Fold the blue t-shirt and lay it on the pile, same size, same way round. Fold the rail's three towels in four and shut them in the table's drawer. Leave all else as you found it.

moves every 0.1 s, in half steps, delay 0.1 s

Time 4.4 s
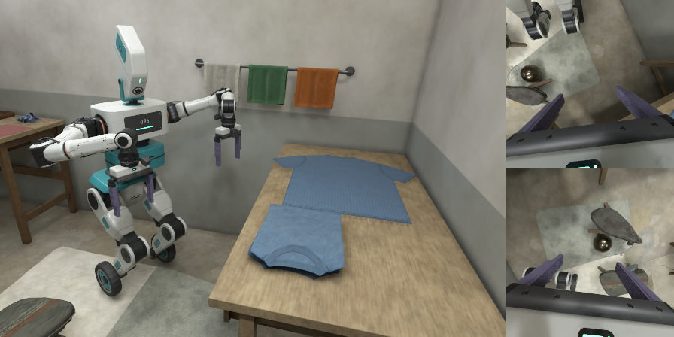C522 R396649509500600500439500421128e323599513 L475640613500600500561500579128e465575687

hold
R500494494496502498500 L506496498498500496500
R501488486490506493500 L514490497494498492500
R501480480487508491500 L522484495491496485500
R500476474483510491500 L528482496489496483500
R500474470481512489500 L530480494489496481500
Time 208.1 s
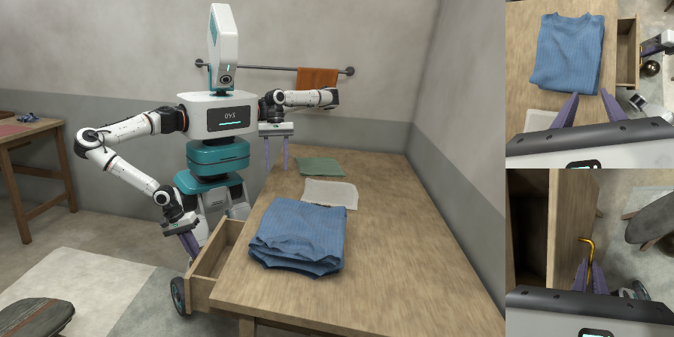C522 R457687487543590490412544520010e366585504 L527614526507594465400509504054e583557594

R472500506
hold
hold
hold
R476500505
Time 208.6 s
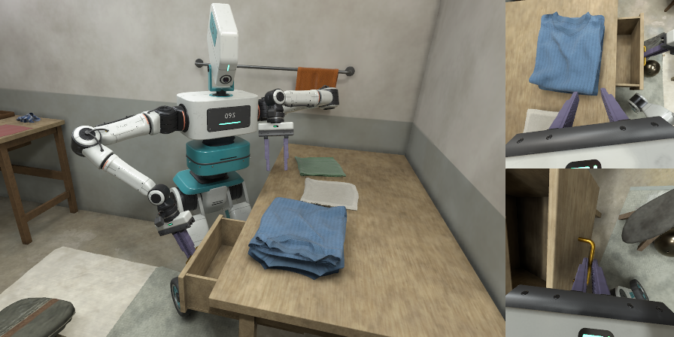C522 R453687488543590490412544520010e363584507 L527614526507594465400509504054e583557594

R463500508
R451500511
R445500513
R439500514
R435500514
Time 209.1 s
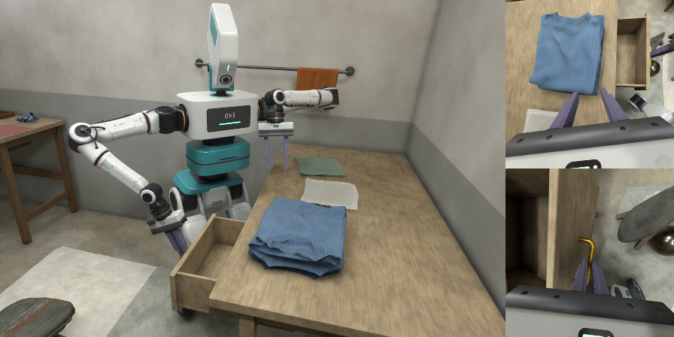C522 R444687491543590490412544520010e356583514 L527614526507594465400509504054e583557594

R433500514
R433500514
R437500514
R441500513
R445500511
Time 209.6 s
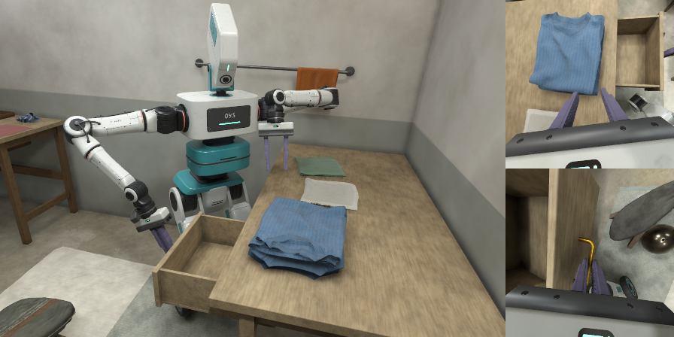C522 R431687494543590490412544520010e349581524 L527614526507594465400509504054e583557594

R449500511
R455500509
R459500508
R470500506
hold
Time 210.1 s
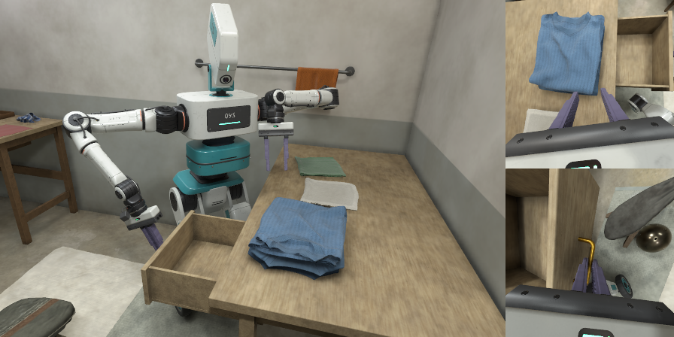C522 R422687496543590490412544520010e345578532 L527614526507594465400509504054e583557594

hold
R474500504
R461500508
R466500506
hold
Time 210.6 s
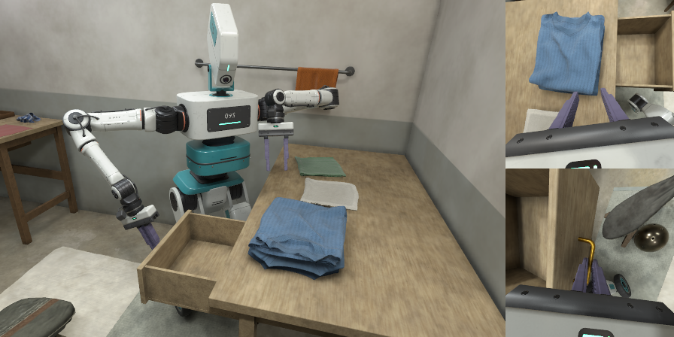C522 R419687496543590490412544520010e343577534 L527614526507594465400509504054e583557594

hold
R474500504
R461500508
R465500508
hold
